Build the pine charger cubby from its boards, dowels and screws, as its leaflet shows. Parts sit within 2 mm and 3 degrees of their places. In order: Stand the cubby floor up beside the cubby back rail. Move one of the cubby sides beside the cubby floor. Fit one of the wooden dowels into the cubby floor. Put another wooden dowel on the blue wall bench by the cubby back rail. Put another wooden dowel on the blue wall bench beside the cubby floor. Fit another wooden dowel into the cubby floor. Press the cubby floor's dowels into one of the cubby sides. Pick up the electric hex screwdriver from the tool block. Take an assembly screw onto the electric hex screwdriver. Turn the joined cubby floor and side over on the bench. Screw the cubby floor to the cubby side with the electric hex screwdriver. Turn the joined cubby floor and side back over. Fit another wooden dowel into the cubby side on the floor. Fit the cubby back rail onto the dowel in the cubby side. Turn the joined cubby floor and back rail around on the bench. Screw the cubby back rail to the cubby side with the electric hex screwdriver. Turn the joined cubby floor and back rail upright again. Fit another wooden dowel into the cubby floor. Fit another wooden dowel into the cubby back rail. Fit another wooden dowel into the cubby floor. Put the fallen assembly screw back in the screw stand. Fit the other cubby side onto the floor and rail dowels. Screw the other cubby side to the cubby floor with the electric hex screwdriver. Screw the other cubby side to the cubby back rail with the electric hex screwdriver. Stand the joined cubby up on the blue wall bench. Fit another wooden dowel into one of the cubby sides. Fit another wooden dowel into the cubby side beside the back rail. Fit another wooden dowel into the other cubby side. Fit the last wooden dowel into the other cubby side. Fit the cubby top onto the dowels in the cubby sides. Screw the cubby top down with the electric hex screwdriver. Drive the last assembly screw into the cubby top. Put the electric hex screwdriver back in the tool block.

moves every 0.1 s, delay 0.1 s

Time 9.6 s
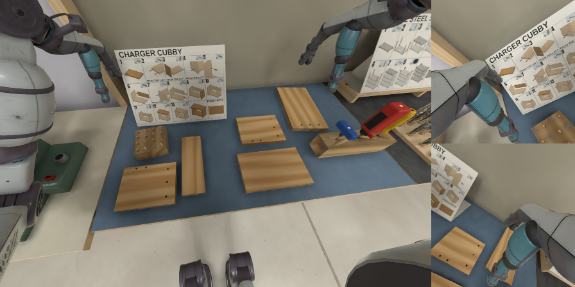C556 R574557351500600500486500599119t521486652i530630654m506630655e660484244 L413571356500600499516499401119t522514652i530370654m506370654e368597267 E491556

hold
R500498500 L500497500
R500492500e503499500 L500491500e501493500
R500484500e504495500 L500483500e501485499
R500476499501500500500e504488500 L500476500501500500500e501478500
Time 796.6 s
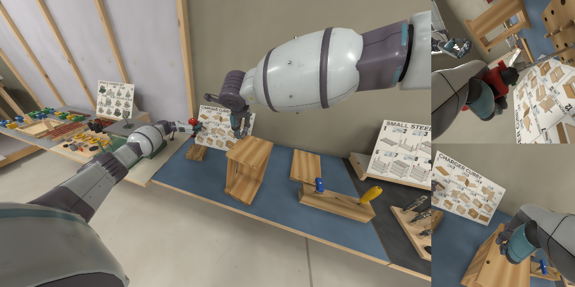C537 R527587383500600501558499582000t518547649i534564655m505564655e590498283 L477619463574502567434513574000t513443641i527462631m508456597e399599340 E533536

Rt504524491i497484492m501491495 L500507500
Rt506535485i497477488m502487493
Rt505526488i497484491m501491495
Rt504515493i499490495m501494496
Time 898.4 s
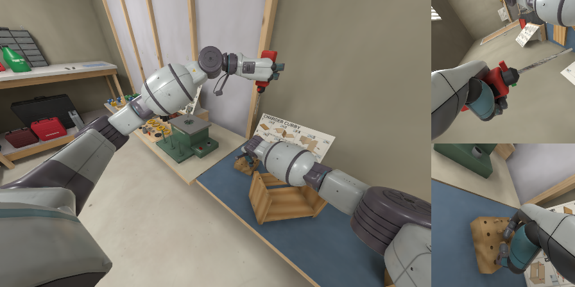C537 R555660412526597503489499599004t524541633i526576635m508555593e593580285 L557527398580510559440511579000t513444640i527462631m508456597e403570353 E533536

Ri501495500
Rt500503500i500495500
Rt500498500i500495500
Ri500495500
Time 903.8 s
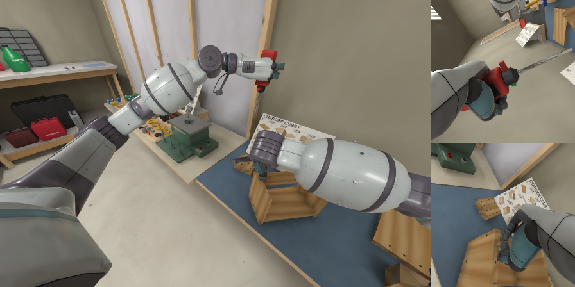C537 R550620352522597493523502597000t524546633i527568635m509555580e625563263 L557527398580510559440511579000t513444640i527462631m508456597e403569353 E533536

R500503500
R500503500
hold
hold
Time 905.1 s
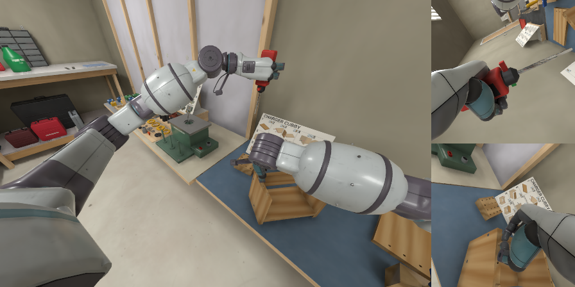C537 R550622352522597493523502597000t524546633i527568635m509555580e625564263 L557527398580510559440511579000t513444640i527462631m508456597e403569353 E533536

Rt501504498i501497498
Rt500499500i500499500
Ri500501500
Rt500499500
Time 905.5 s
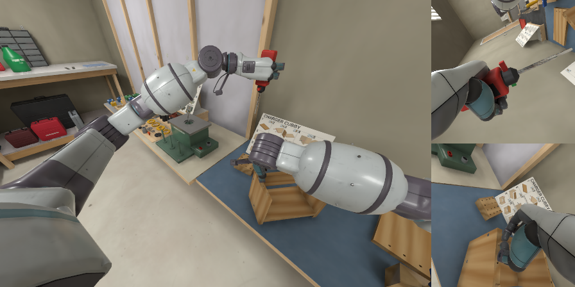C537 R550622352522597493523502597000t524546633i528568635m509555580e625564263 L557527398580510559440511579000t513444640i527462631m508456597e403569353 E533536

Rt500499500i500502500
Rt500498500i500502500
Rt500496500i499506500m500499504
Ri499505500m500499505
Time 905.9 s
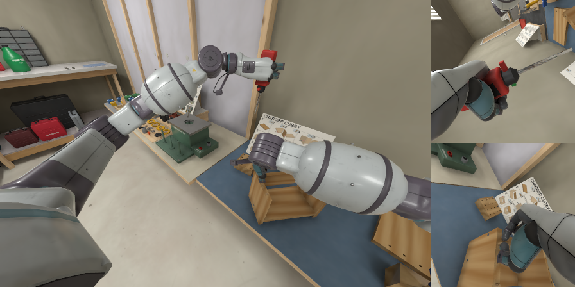C537 R550622352522597493523502597000t524544633i527570635m509555580e625564263 L557527398580510559440511579000t513444640i527462631m508456597e403569353 E533536

Rt500498500m500499507
Rm500500507
R500499499500500502500m500500507e502497498
R500497499501500505500
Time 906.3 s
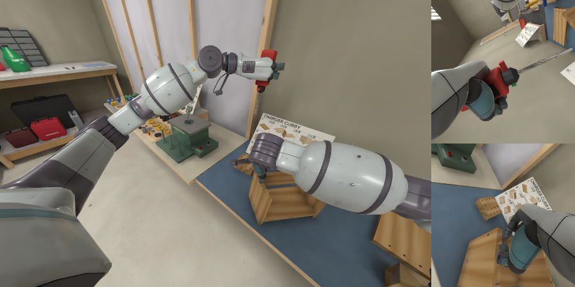C537 R550622352522597493523502597003t524541633i527575635m509554588e625564263 L557527398580510559440512579000t513444640i527462631m508456597e403569353 E533536

R501495499502501507500m499500503
R501496499502501508500
R501495500502500509500m500500501
R501496500501500509500
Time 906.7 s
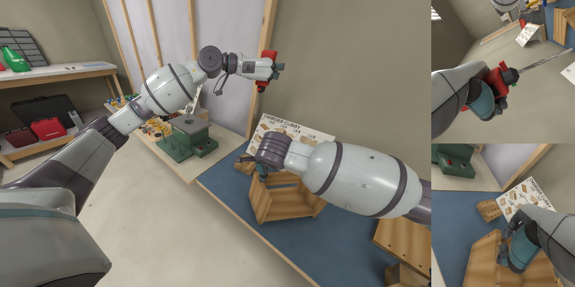C537 R550620352513599495523502597003t524541633i527575635m508554592e628565259 L557527398580510559440511579000t513444640i527462631m508456597e403570353 E533536

R501496499501500508500
R501496499502501508500
R501496499502501507500
R500498500
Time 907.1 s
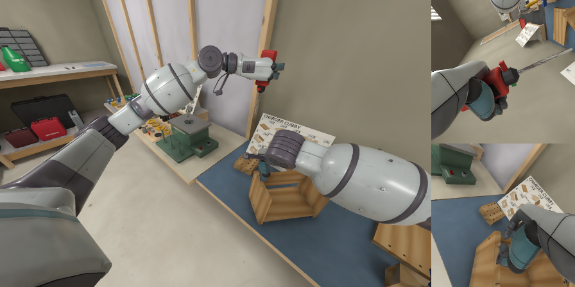C537 R550619352501600498524502597003t524541633i527575635m509554592e631568254 L557527398580510559440512579000t513444640i527462631m508456597e403570353 E533536

R500500500
hold
hold
Rt500504500i500497500
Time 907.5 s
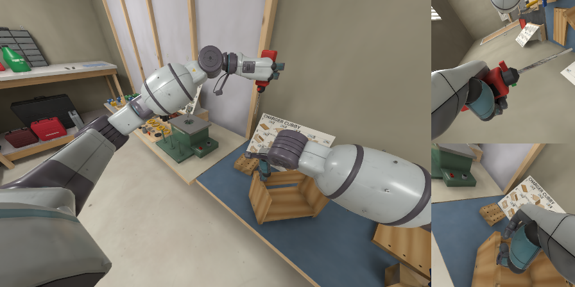C537 R550618352499600498524502597003t524541633i527575635m509554592e632569253 L557527398580510559440512579000t513444640i527462631m508456597e403570353 E533536

Rt500505500i500495500
hold
Rt500504500i500495500
Ri500495500
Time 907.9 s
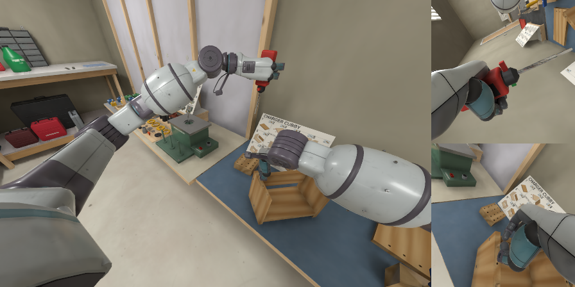C537 R550618352499600498524502597000t524546633i527570635m509554592e632569253 L557527398580510559440511579000t513444640i527462631m508456597e403569353 E533536

Rt500503500
Rt500503500i500497500
Rt500504500
R500501500t501504497i501494497m500500499
R499503500t502507496i502491495m500499496
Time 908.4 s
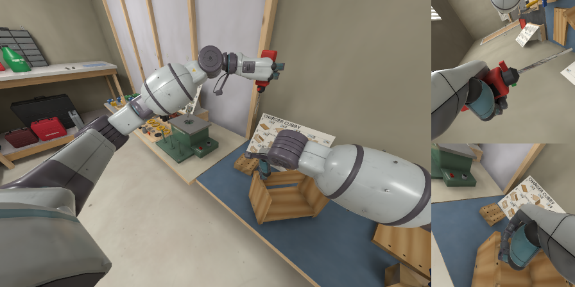C537 R550618352499600498524502597000t524549634i528566636m509554592e632569253 L557527398580510559440511579000t513444640i527462631m508456597e403569353 E533536

R499507500t501503498i501495498
R500509500t500501499i500498499m500500496
R500511500i500499499m500500496e500503498
R500512500t500501499e500503498
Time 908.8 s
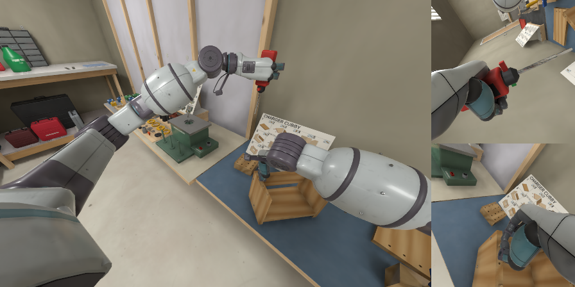C537 R550621352499600498524502597000t524549633i528564635m509553588e632570253 L557527398580510559440511579000t513444640i527462631m508456597e403570353 E533536

R500516499t501505498i501496498m500501498e500506498
R500521499t502514494i502488494
R500525499t504521490i504480489m500501498
R500528499t504522489i504480489m500500497
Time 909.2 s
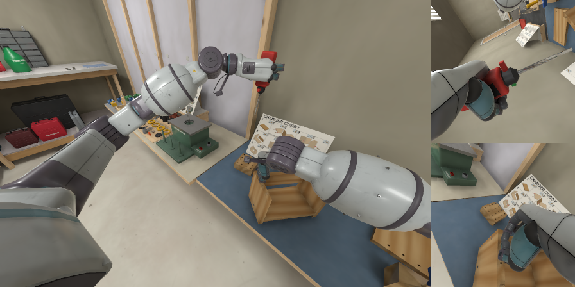C537 R550623353499600499524501597000t524549630i529564632m509554585e632571253 L557527398580510559440511579000t513444640i527462631m508456597e404570354 E533536

R501528500499500500500m500500496
R501526500
Rm500501497
Ri504481490
Rm500501498
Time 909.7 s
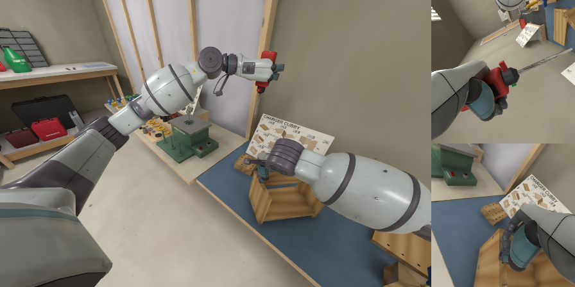C537 R550624354498600500523500597000t523549630i529563632m509555580e632573253 L557527398580510559440511579000t513444640i527462631m508456597e404570354 E533536

Rt501498504i499502504m499499513
Rt501500504
R501518500t501494504i498510504
R501505500t502491504i498513504m500500503
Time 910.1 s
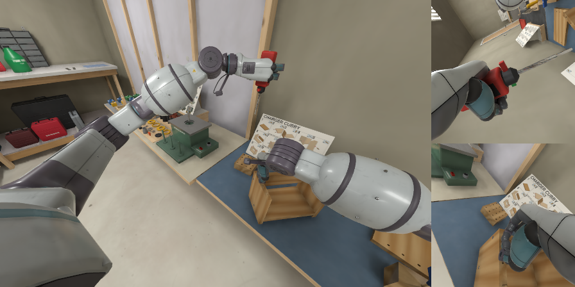C537 R550624354498600500523501597000t523549630i529564631m508554591e632573253 L557527398580510559440511579000t513444640i527462631m508456597e404570354 E533536

R501493504499499499500m500500501e500491504
R500483512500498498500t502489504i499508502e497484509
R499486523500496497500t500492503e491486516
R497502536500494495500t500498500e483494523
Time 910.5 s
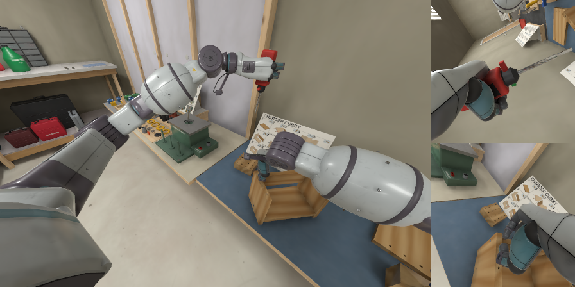C537 R550620355500600498522502598005t525540633i527576635m508554593e631570253 L557527398580510559440511579000t513444640i527462631m508456597e403570353 E533536

R496521545500493494500e478503527
R497526551501493494500t500502499e475504528
R498526551501492494500
R498525549501492494500
